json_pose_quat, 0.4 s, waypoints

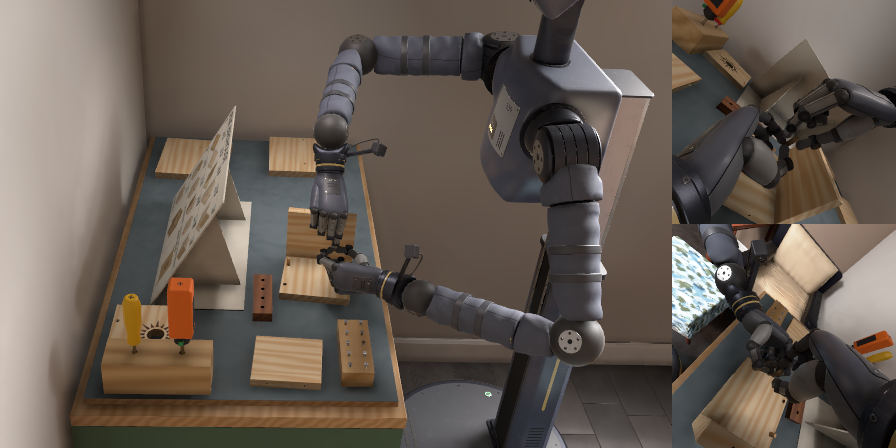R 461 100 155, 2 1 -100, 0 100 1, 9, tips 15 30 124, 16 63 125, 6 44 74, -10 40 66, -21 39 60. L 462 93 128, 34 -94 0, -94 -34 0, 0, tips 18 -39 106, 19 -57 108, 6 -45 63, -10 -43 56, -22 -41 51. Base. Camera 641 1447 1093, -11 -83 -55, -99 8 8
{"right": {"position": [0.461, 0.100, 0.155], "rotation": [0.011, 0.000, 1.000, 0.007], "gripper": 0.009, "thumb": [0.015, 0.030, 0.124], "index": [0.016, 0.063, 0.125], "middle": [0.006, 0.044, 0.074], "ring": [-0.010, 0.040, 0.066], "little": [-0.021, 0.039, 0.060]}, "left": {"position": [0.462, 0.093, 0.128], "rotation": [0.405, 0.581, -0.405, 0.578], "gripper": 0.000, "thumb": [0.018, -0.039, 0.106], "index": [0.019, -0.057, 0.108], "middle": [0.006, -0.045, 0.063], "ring": [-0.010, -0.043, 0.056], "little": [-0.022, -0.041, 0.051]}, "base": [0.000, 0.000, 0.000]}

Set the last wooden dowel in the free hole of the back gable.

{"right": {"gripper": 0.002, "thumb": [0.015, 0.035, 0.124], "index": [0.016, 0.059, 0.125], "little": [-0.021, 0.039, 0.059]}, "left": {"thumb": [0.019, -0.044, 0.103], "index": [0.019, -0.052, 0.105], "middle": [0.006, -0.044, 0.064], "ring": [-0.011, -0.043, 0.057], "little": [-0.022, -0.041, 0.052]}}
